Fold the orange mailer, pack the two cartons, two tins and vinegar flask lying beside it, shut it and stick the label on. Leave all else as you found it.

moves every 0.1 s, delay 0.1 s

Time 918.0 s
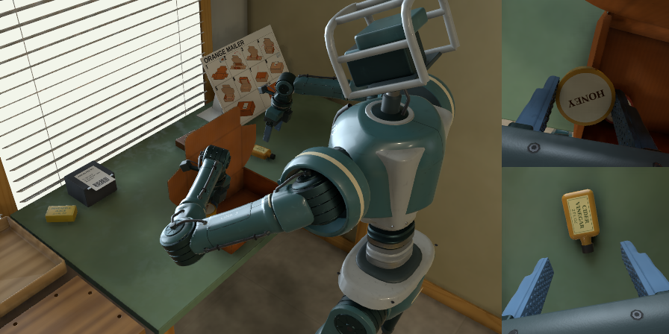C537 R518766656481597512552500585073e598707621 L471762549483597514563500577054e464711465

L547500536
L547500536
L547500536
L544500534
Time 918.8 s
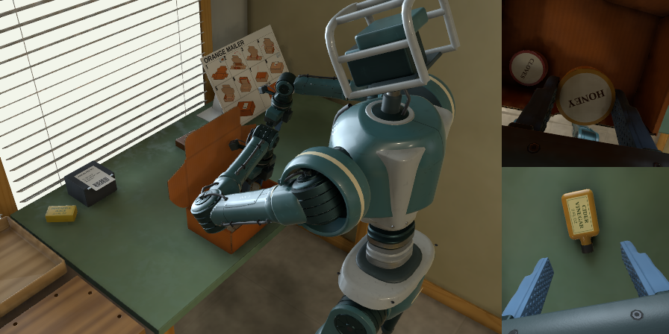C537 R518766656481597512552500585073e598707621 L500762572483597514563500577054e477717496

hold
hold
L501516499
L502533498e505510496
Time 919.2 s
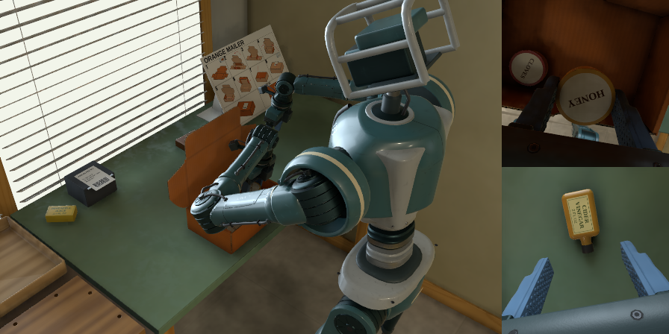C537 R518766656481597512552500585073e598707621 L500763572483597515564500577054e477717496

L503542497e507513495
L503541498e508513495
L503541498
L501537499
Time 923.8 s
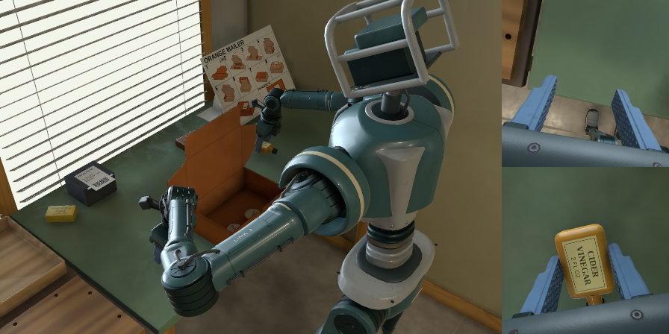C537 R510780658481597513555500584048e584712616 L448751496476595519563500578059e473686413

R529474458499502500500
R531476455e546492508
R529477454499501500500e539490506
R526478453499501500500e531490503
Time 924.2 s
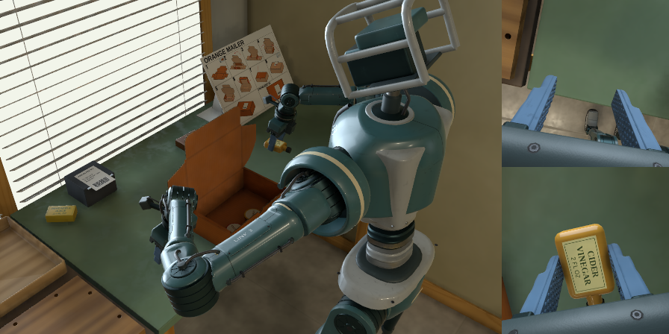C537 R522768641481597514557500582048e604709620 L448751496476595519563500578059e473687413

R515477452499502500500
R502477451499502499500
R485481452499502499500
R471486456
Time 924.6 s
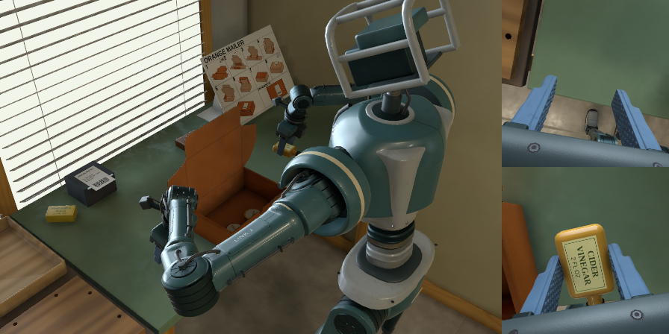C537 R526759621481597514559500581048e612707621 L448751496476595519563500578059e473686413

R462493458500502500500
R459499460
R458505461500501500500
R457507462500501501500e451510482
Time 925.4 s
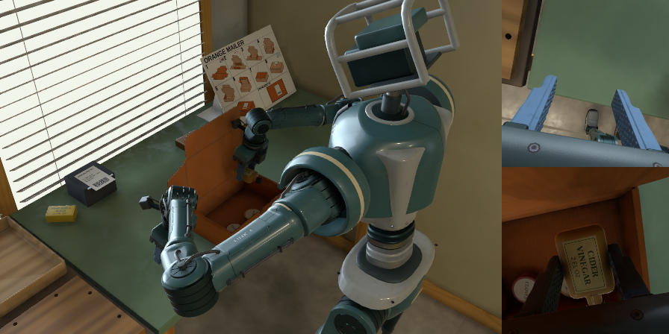C537 R493761588483597514562500578048e574716609 L448751496476595519563500578059e473687413

R472505476500501501500
R489502489
hold
hold
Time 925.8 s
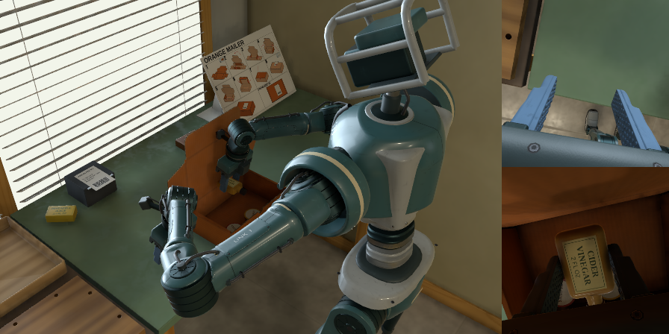C537 R483763580482597514563500578048e562717600 L448751496476595519563500578059e473687413

R500500501
hold
R499506501
R496521502
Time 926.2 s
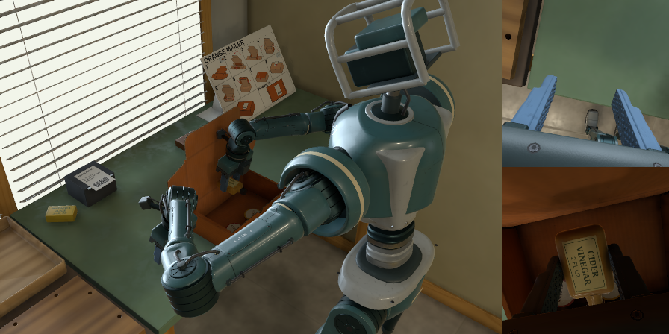C537 R483763580482597514563500578048e562717600 L448751496476595519563500578059e473687413

R494535503
R493540504
R494540504
R497540502
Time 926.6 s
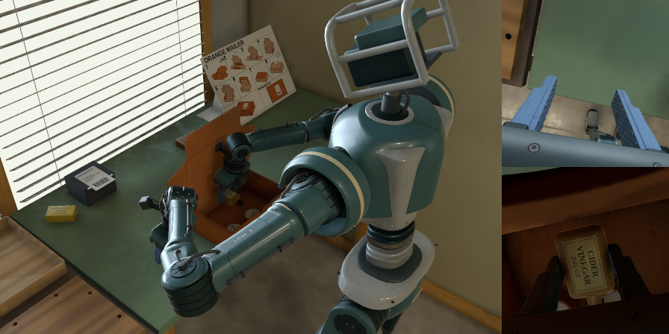C537 R481777581483597514563500578048e562720597 L448751496476595519563500578059e473687413

R499535500
R500519499
R500505500500500500510
hold
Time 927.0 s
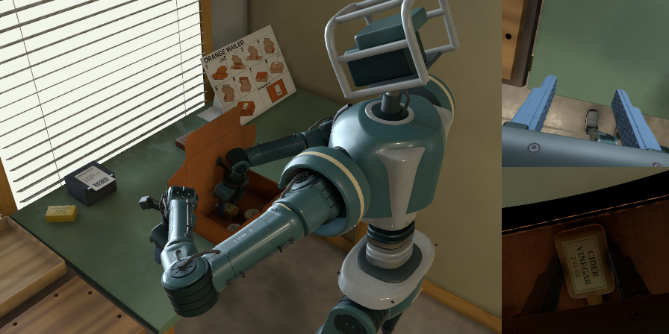C537 R480789582482597514563500578048e562725592 L448751496476595519563500578059e473687413

hold
hold
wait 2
R502474499e500490511 L486481495
R504449499 L472461490
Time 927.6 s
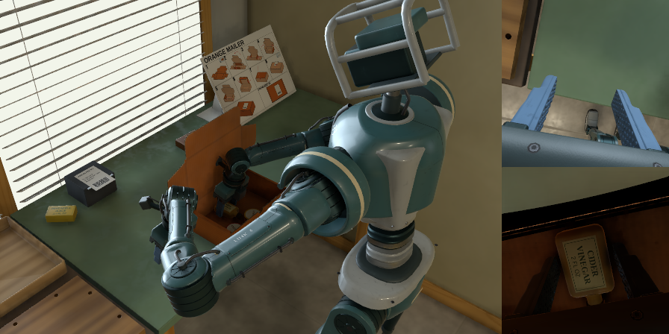C537 R480789582482597514563500578058e562725593 L448751496476595519563500578059e473687413

R512439503501500501500 L464450488
R524447509502500502500 L465452488
R538462517503500503500 L464452488
R549478524504500505500 L467455489
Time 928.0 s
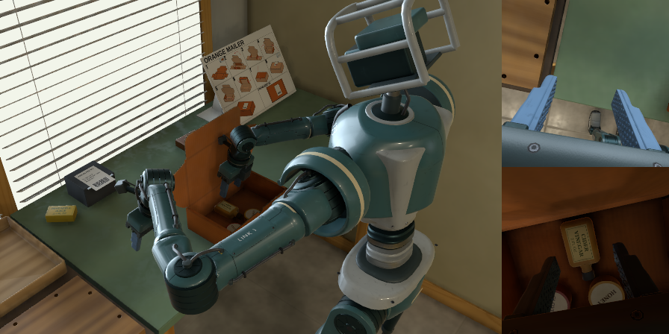C537 R485767583480597516563500578058e565719602 L435734492476595519563500578059e474682411

R555489528505500505500e559496531 L480472493
R555492530505500506500e563491528 L493490498
R550488536505500506500
R541480541505500506500
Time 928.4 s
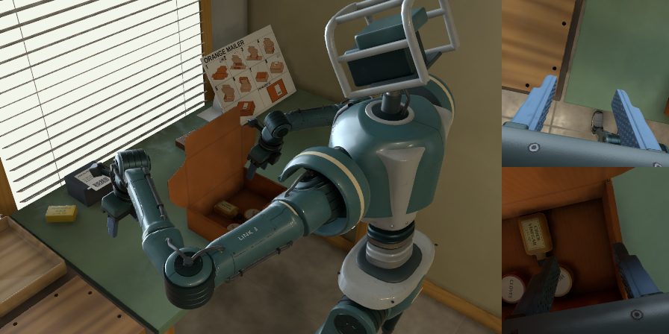C537 R503760592474594521563500578058e588716614 L426721489476595519563500578059e473681412

R529471546505500506500
R520464548505500506500
R513461549505500506500
R511460549505500505500
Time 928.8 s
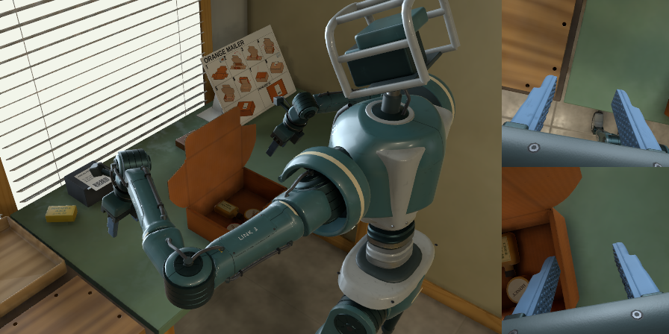C537 R520748613464589529563501578058e610707621 L426721489476595519563500578059e473681412

R510459551505500505500
R510459550506500506500
R510460549505500506500
R510462546505500506500
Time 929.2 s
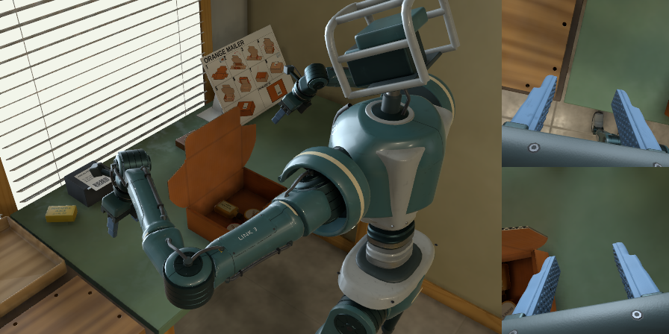C537 R524731633456583535563500578058e622697623 L426721489476595519563500578059e473681412

R506475530
hold
hold
hold
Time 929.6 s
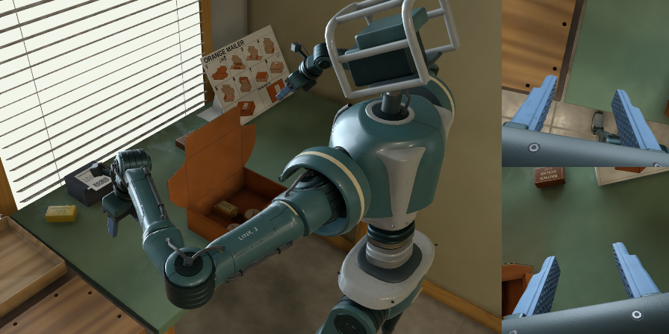C537 R527720646452579538562500578058e627692623 L426721489476595519563500578059e473681412

hold
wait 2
R500501500
hold
hold
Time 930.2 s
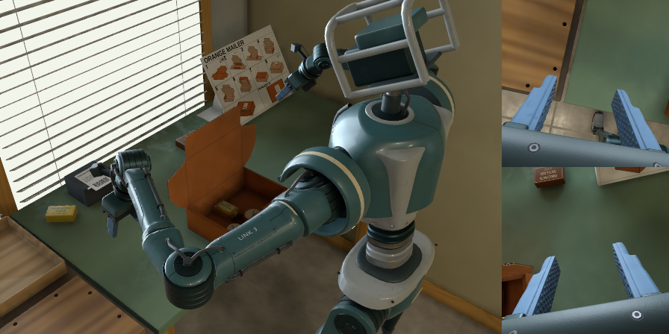C537 R527720646452579538562500578058e627692623 L426721489476595519563500578059e473681412

hold
R500501500 L500501500
R500505500e501502501 L500505500e501504499
R500512500e501509501 L500512500e501511499
R500518500e500518500 L500518500e501519499
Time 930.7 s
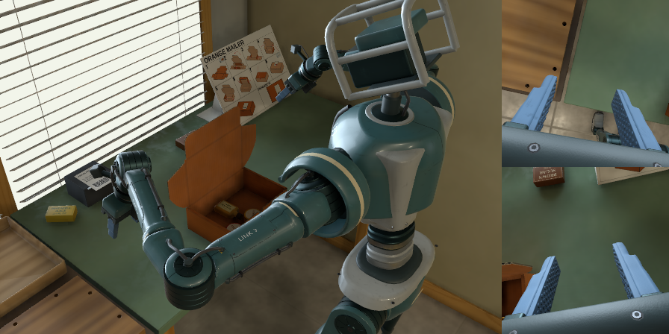C537 R527722646452579538563500578058e627692623 L426723489476595519563500578059e473681412

R500523500e500521500 L500523500e501520499
R500528500e501523500 L500528500e501522499
R500527500e501524500 L500526500e501523499
R500523500e500524500 L500524500e500524500
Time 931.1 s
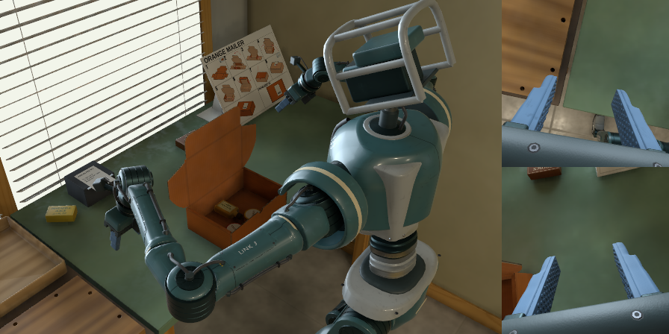C537 R527733646452579538563500578058e627700623 L426733489476595519563500578059e473689412

R500522500e500523500 L500523500e500524500
R500523500e500523500 L500523500e500523500
R500523500e500523500 L500522500e500523500
R500522500e500522500 L500521500e500523500
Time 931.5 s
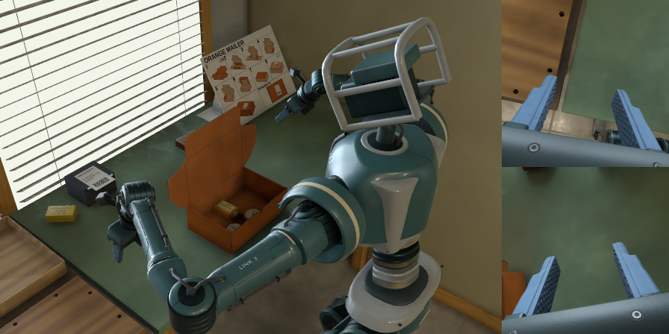C537 R527742646452579538563500578058e627710623 L426743489476595519563500578059e473699412

R500523500e500523500 L500523500e501523499
R500522500e500522500 L500522500e500522500
R500521500e500522500 L500522500e500522500
R500522499e500522500 L500522500e500522499
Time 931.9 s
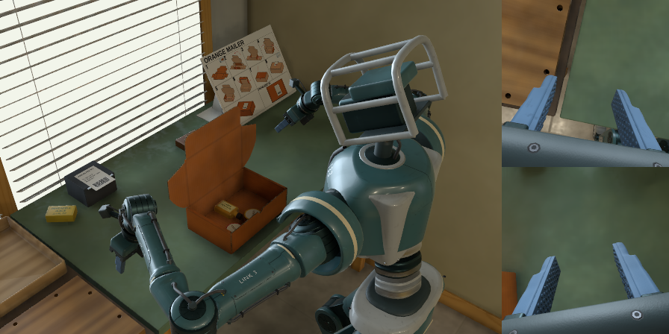C537 R527752646452579538563500578058e627720623 L426752489476595519563500578059e473709412

R500522499e500522500 L500522500e500522500
R500521500e500522500 L500521500e500522500
R500517501e499521500 L500517500e500521500
R500512500e499517501 L500512500e500518500
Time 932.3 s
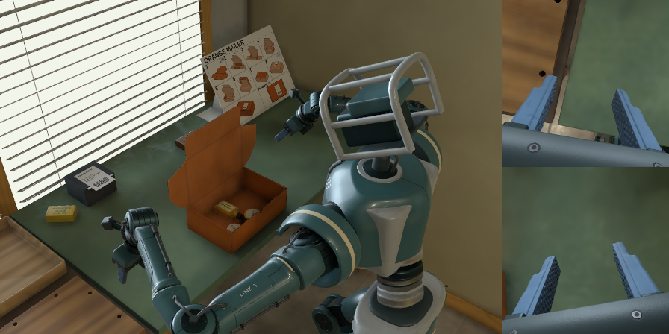C537 R527760646452579538563500578058e627729623 L426760489476595519563500578059e473718412

R500506500 L500506500
hold
hold
hold
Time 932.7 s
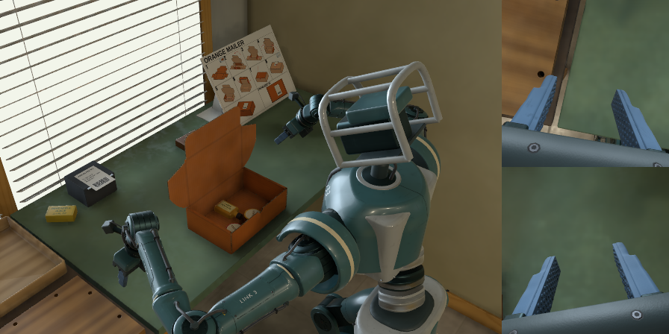C537 R527763646452579538562500578058e627733623 L426763489476595519563500578059e473723412

hold
hold
B506500492
B518501477
B532501459
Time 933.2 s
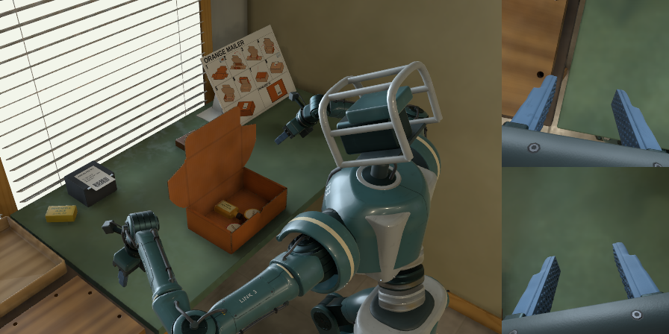C537 R527763646452579539563500578058e627733623 L426763490476595519563500577059e472723413

B543501445
B550501435
B552501432
B551501433
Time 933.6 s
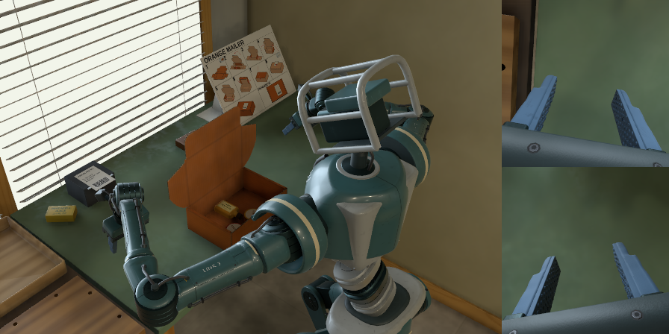C537 R537763663458579545574500568058e632733625 L413764523479595523574500567059e448723440

B545501441
B535501453
B523501468
L500499499501500500500 B510500487
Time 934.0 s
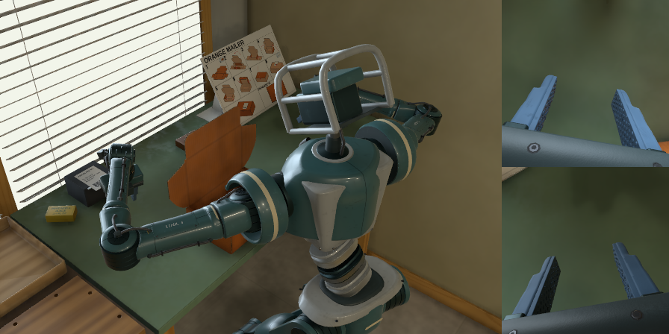C537 R552763680467579552584500554058e639733626 L405764564484595526585500553059e425723476

hold
hold
hold
hold
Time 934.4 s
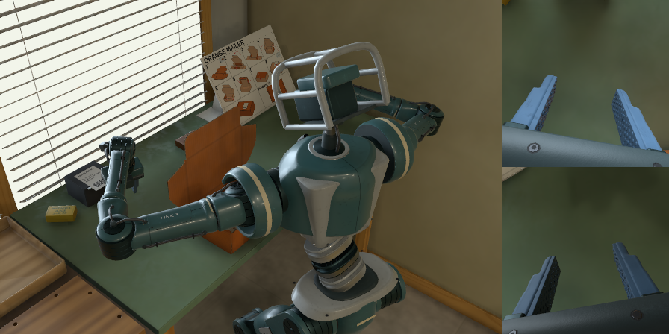C537 R554763682468579553586500552058e640733626 L405763569484595527586500551059e423723481

hold
L483501503499488499513
L467502505499476498500
L459503507499470498500
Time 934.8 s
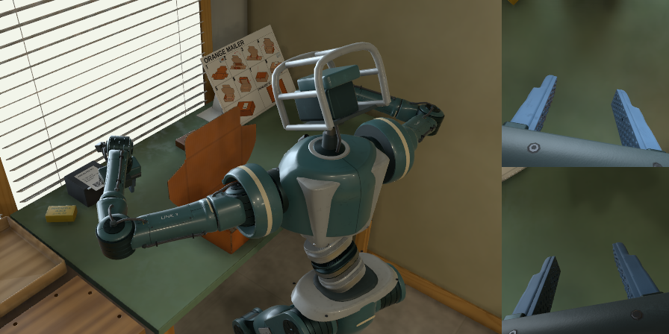C537 R554763682468579553586500552058e640733626 L400764570482595524579499561063e422723482

L460502506499470498500
L460501506499470498500
L460502506499470498500
L460503506499471498500
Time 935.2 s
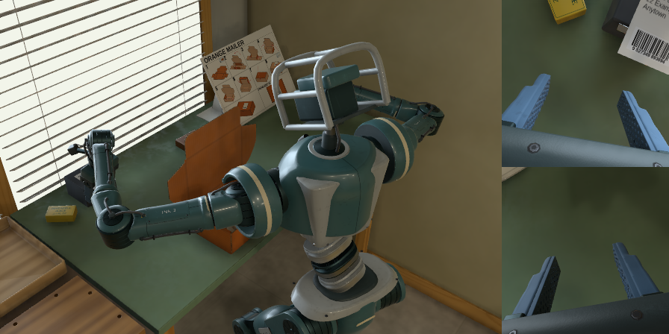C537 R554763682468579553586500552058e640733626 L383765573478596514547498588072e420727494

L460502506498470499500
L461502506498470499500
L464502506499472499500
L477501504499482499500
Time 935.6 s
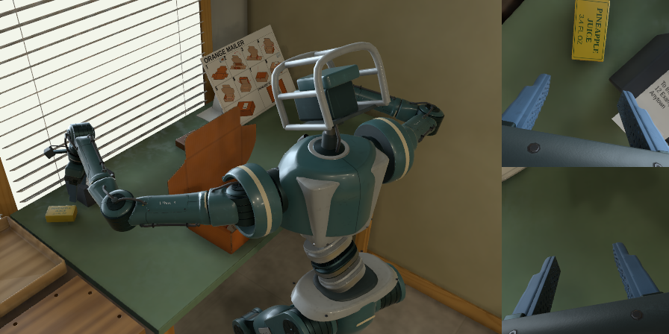C537 R554763682468579553586500552058e640733626 L367766575477597502505500600072e419728510

hold
hold
hold
hold
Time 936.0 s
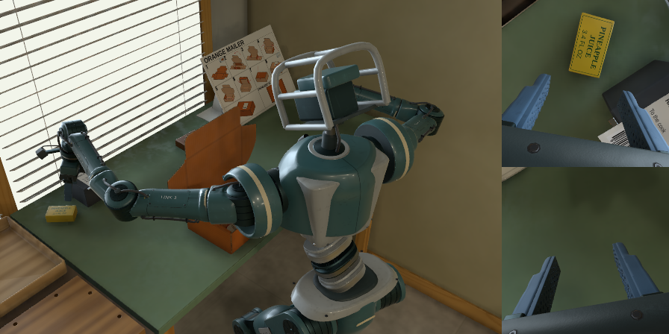C537 R554763682468579553586500552058e640733626 L363766576478598499494500600072e419727518

hold
hold
L500501499
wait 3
L490513500500501500500
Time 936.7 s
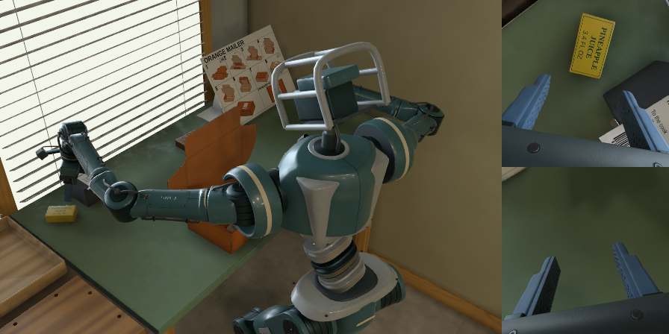C537 R554763682468579553586500552058e640733626 L363766576478597499495500600072e419727517

L480527500
L476536500500502500500
L478536500
L483537500
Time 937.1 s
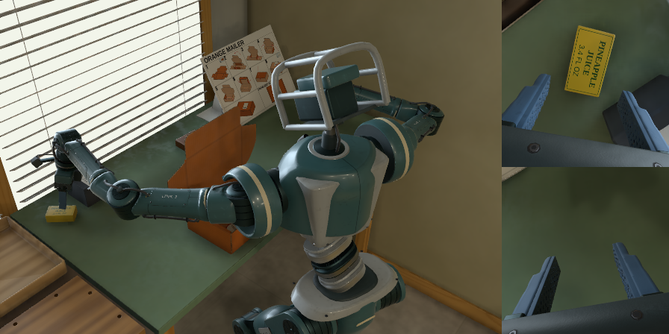C537 R554763682468579553586500552058e640733626 L358773576478598499496500600072e421729522

L488537500
L493525500
hold
hold
